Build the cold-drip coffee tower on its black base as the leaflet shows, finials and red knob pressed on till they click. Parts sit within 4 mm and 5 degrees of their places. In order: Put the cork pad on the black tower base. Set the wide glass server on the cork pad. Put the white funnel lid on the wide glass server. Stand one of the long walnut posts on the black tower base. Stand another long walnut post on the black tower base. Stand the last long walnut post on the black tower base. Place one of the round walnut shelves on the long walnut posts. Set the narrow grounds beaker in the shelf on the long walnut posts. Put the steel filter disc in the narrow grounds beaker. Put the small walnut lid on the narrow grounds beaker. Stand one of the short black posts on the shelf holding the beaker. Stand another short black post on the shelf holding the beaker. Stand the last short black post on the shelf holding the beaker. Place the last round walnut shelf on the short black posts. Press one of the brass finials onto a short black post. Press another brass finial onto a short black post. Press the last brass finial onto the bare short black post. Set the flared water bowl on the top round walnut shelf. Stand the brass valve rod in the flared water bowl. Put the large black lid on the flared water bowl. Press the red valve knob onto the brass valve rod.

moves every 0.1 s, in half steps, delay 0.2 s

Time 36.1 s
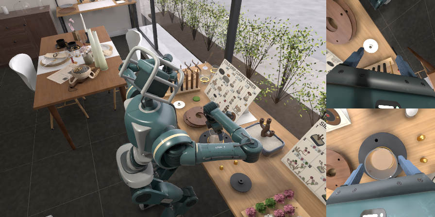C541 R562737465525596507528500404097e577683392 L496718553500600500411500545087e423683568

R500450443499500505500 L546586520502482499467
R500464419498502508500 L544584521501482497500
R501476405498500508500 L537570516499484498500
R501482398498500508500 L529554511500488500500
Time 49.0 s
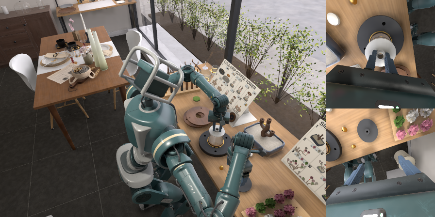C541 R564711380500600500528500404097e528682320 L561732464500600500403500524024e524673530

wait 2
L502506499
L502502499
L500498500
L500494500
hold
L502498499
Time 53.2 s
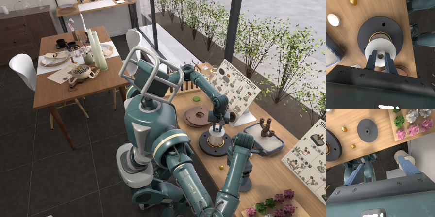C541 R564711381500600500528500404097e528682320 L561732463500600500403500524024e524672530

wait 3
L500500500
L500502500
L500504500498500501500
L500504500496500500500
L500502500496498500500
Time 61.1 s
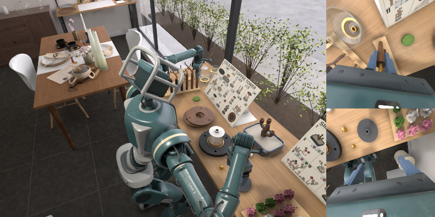C541 R564711380500600500528500404097e528682320 L550730606500600500460500409020e484678569

hold
L500500500500500500490
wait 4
L500492500
L500482500
L500464500
L499448498
L501436495
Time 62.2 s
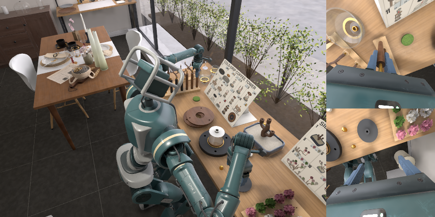C541 R564711381500600500528500404097e528682320 L550728606500600500460500409019e485678569

L503434485
L508448461500500500500e490472499
L513468437e481480504
L517486417e482488505
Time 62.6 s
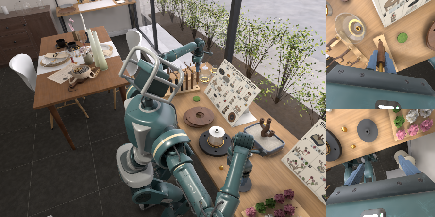C541 R564711381500600500528500404097e528682320 L551714603500600500460500408019e485672568

L521496403e489496504
L522504398
L523506395
L523508395499500498500
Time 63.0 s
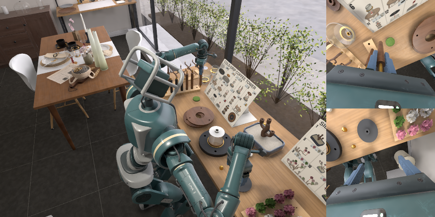C541 R564711381500600500528500404097e528682320 L555712584500600500460500408019e482669569

L522510398
L522510398
L522510398
L522508398
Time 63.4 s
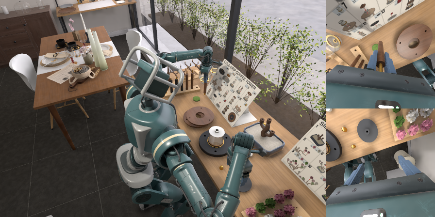C541 R564711381500600500528500404097e528682320 L560714562500600500460500408019e484670568

L522508398
L522510398e542490473
L522510398
L522508398
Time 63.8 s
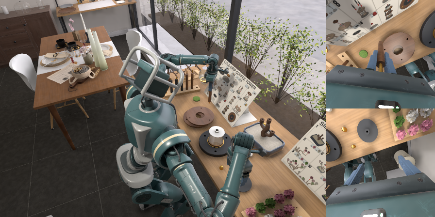C541 R564711381500600500528500404097e528682320 L565716539500600500460500408019e492670564

L522508398
L519510397
L520510399
L522510398
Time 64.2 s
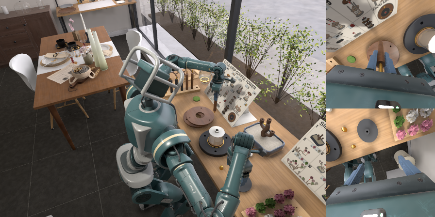C541 R564711381500600500528500404097e528682320 L569718517500600500460500408019e502668556

L522508398
L522508398
L522508398
L521508403
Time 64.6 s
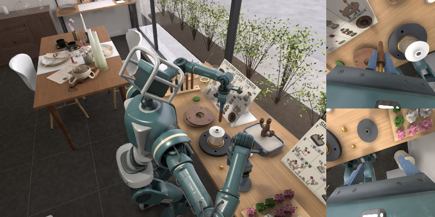C541 R564711381500600500528500404097e528682320 L574720494500600500460500408019e514668545

L518508411
L513506435
L508504458
L505502481
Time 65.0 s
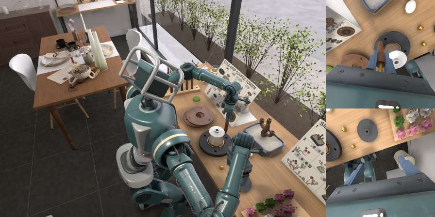C541 R564711380500600500528500404097e528682320 L578722474500600500460500408019e524669529

hold
hold
L500498500
hold
hold
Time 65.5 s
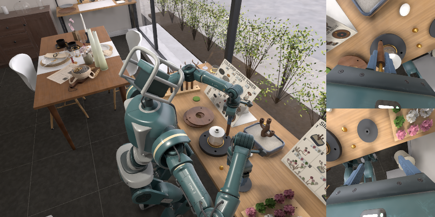C541 R564711381500600500528500404097e528682320 L579722470500600500460500408019e526669525

L500500500
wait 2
L499504498
L499508498
L497512499
L497512499
L500510500
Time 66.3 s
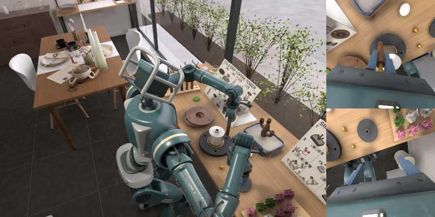C541 R564711380500600500528500404097e528682320 L579723470500600500460500408019e526670525

L500510500
L500512500
L500512500
L500510500
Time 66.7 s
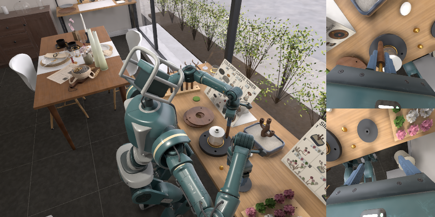C541 R564711380500600500528500404097e528682320 L579726470500600500460500408019e526671525

L500510500
L500512500
L500512500
L500510500
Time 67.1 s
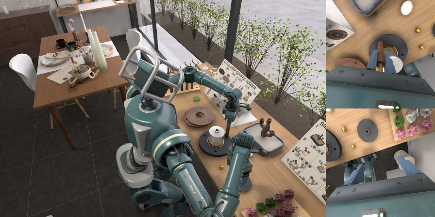C541 R564711380500600500528500404097e528682320 L579728470500600500460500408019e526672525

L500508500
L500506500
hold
hold
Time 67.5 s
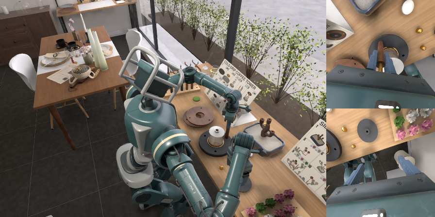C541 R564711381500600500528500404097e528682320 L579731470500600500460500408019e526673525

L500502500500500500515
hold
hold
hold
hold
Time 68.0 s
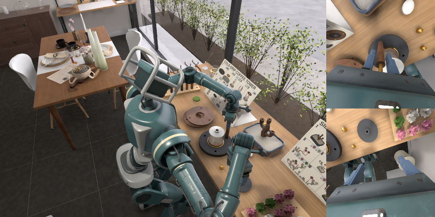C541 R564711381500600500528500404097e528682320 L579731470500600500460500408034e526673525

hold
hold
hold
hold
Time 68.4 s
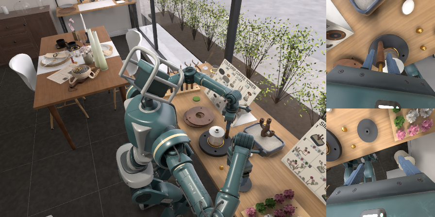C541 R564711380500600500528500404097e528682320 L579731470500600500460500408034e526673525

L500498500
L500490500
L500478500
L500460500
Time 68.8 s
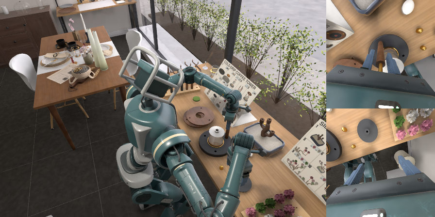C541 R564711381500600500528500404097e528682320 L579730470500600500460500408034e526673525

L500444500e495466496
L500434500e497460490
L499430503
L497430511498498501500
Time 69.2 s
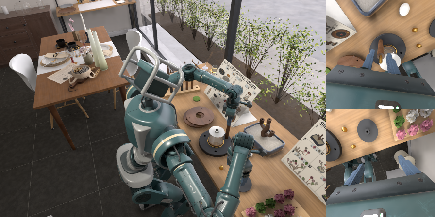C541 R564711381500600500528500404097e528682320 L579721470500600500460500408034e526669525

L493434527500496500500
L485454555500492500500
L478474582500488500500
L473490598500486500500
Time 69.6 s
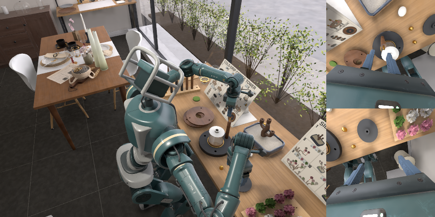C541 R564711380500600500528500404097e528682320 L578706474500600500462500408034e524661525

L470496605501484502500
L469500607501484502500
L469500607500484500500
L469500607500484500500
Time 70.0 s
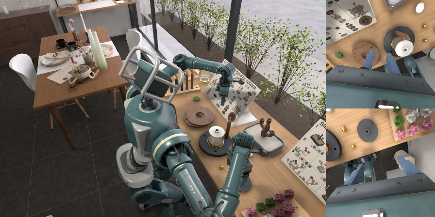C541 R564711380500600500528500404097e528682320 L571704496500600500472500404034e515660541

L469498607501484502500
L469498607501484502500
L467500608501484502500
L467500608500484500500e440506541
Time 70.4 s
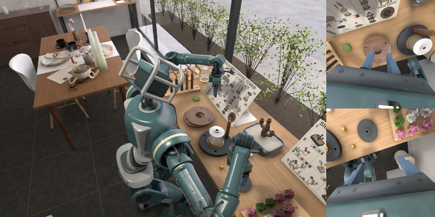C541 R564711380500600500528500404097e528682320 L565704519500600500484500401034e502662555

L469500607500484500500e439502535
L471498606500484500500
L471498606501484502500
L469498607501482502500
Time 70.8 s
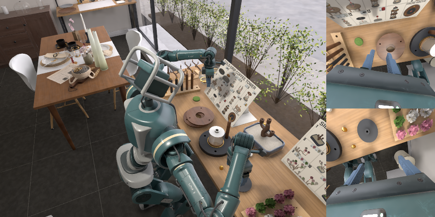C541 R564711380500600500528500404097e528682320 L558703543500600499496499400034e488664565

L469500607502482499500
L469500607502484499500
L469500607501484502500
L469498607501484502500
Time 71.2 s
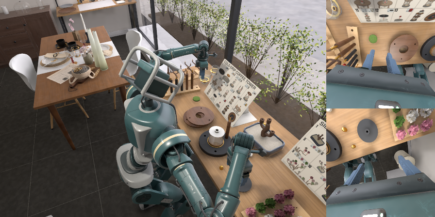C541 R564711381500600500528500404097e528682320 L551703566500600500509500400034e478666569

L469500607500484500500
L471500602500486500500
L474500596503486501500
L482500573503488501500
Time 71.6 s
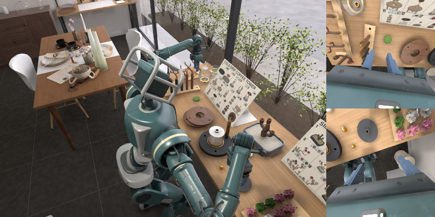C541 R564711381500600500528500404097e528682320 L544703590500600499521499402034e474668571

L489500545
L496500521502498499500
hold
hold
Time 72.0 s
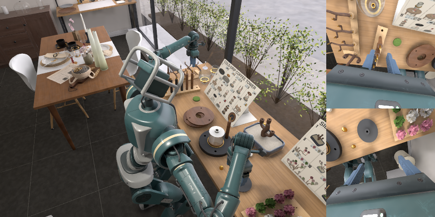C541 R564711381500600500528500404097e528682320 L540703604500600500528500404034e475668570

L500498500500500500500
hold
hold
L502500499
hold
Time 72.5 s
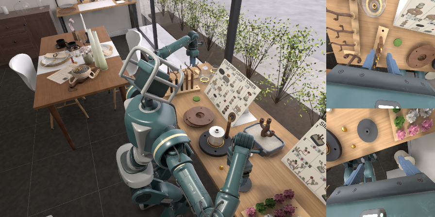C541 R564711381500600500528500404097e528682320 L540702604500600500528500404034e475668570

L500502500
L499510498
L501518497
L500532496
L500546496e485512506
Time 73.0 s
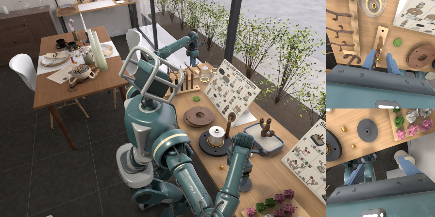C541 R564711380500600500528500404097e528682320 L540704604500600500528500404034e475668571

L499556498
L500562500
L500562500
L498560501
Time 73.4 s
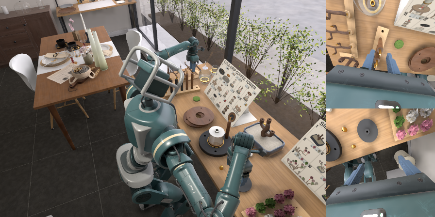C541 R564711380500600500528500404097e528682320 L540714603500600500528500404034e472671572

L500552500
L500544500
L500528500
L500516500
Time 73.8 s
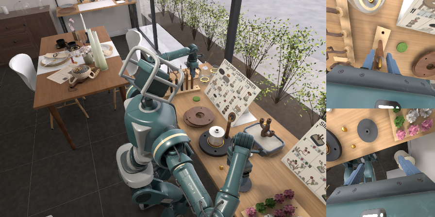C541 R564711381500600500528500404097e528682320 L540727603500600500528500404034e471676573

hold
hold
hold
L498500501500500500478
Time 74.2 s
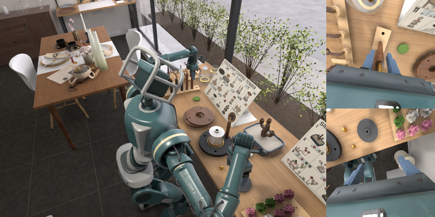C541 R564711380500600500528500404097e528682320 L540730603500600500528500404034e471677573

hold
L500500500
hold
hold
hold
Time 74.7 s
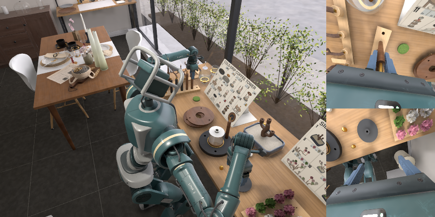C541 R564711381500600500528500404097e528682320 L540730603500600500528500404020e470677573

hold
L500500500500500500490
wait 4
L500492500
L500482500
L502464499
L501446497
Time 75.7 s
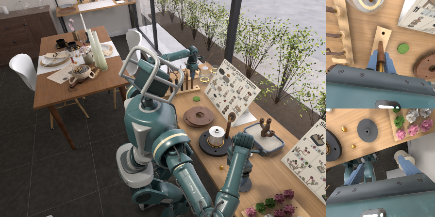C541 R564711381500600500528500404097e528682320 L540729603500600500528500404019e470677573

L500436493
L500434484
L502448460
L503468434
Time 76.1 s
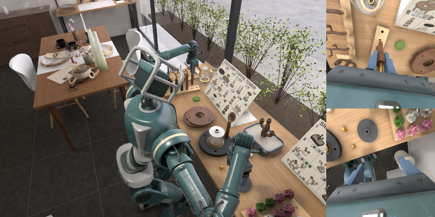C541 R564711381500600500528500404097e528682320 L540717602500600500528500404019e471674573

L504486410
L504496399e480494502
L506498393
L506500390
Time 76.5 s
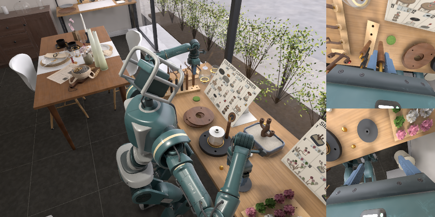C541 R564711381500600500528500404097e528682320 L541711586500600501528501404019e468672573

L506500393
L506500393
L505500391
L505500391e527486491
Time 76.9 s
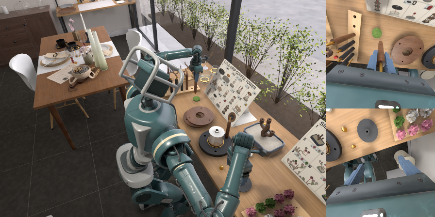C541 R564711381500600500528500404097e528682320 L542711563500600501528501404019e468671573

L507500392e532480488
L507500392e542484485
L506500393
L507500395499500498500
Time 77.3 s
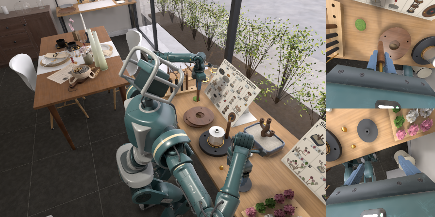C541 R564711381500600500528500404097e528682320 L543711539500600500528501404019e474668571

L506504393
L504508394
L505516396
L506522398e565488456
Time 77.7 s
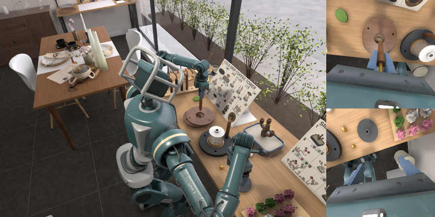C541 R564711381500600500528500404097e528682320 L545712516500600500528500404019e486665566

L506526398e566490451
L506526398e566494446
L504526403
L505526412
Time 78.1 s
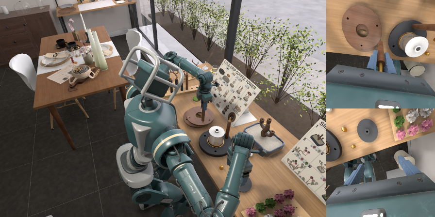C541 R564711381500600500528500404097e528682320 L546717493500600501528501404019e500663557

L503520434
L503512457
L500504479
hold
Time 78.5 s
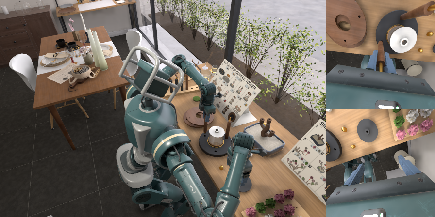C541 R564711380500600500528500404097e528682320 L547722476500600501528501404019e512663545

hold
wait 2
L501502502
L500506504
L501508506
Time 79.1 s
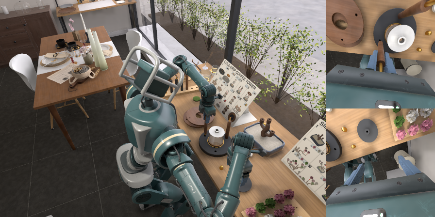C541 R564711380500600500528500404097e528682320 L547722475500600500528500404019e514663543

L501508506498500501500
L500510504
L499512503
L500512500
